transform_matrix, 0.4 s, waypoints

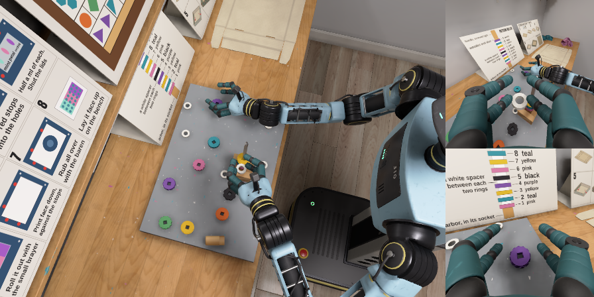R 647 -219 81, 89 -27 -37, -29 -96 0, 59, tips 19 -38 131, 19 38 131, -19 38 131, -19 -38 131. L 493 83 292, 53 -76 -38, -82 -58 1, 21, tips 19 18 131, 19 -18 131, -19 -20 131, -19 19 131. Base. Camera 463 433 1264, 9 -37 -93, -97 -26 1
right matrix: 0.358 -0.294 0.886 0.647 -0.110 -0.956 -0.273 -0.219 0.927 0.000 -0.374 0.081; gripper: 0.059; thumb: 0.019 -0.038 0.131; index: 0.019 0.038 0.131; middle: -0.019 0.038 0.131; ring: -0.019 -0.038 0.131
left matrix: 0.224 -0.817 0.531 0.493 -0.305 -0.576 -0.758 0.083 0.926 0.007 -0.378 0.292; gripper: 0.021; thumb: 0.019 0.018 0.131; index: 0.019 -0.018 0.131; middle: -0.019 -0.020 0.131; ring: -0.019 0.019 0.131
base: 0.000 0.000 0.000

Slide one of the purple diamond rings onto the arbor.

right matrix: 0.357 -0.293 0.887 0.647 -0.110 -0.956 -0.272 -0.219 0.927 -0.001 -0.374 0.081; gripper: 0.060; ring: -0.019 -0.037 0.131
left matrix: 0.192 -0.865 0.465 0.498 -0.320 -0.503 -0.803 0.003 0.928 0.005 -0.373 0.300; thumb: 0.019 0.019 0.131; middle: -0.019 -0.014 0.130; ring: -0.019 0.013 0.129
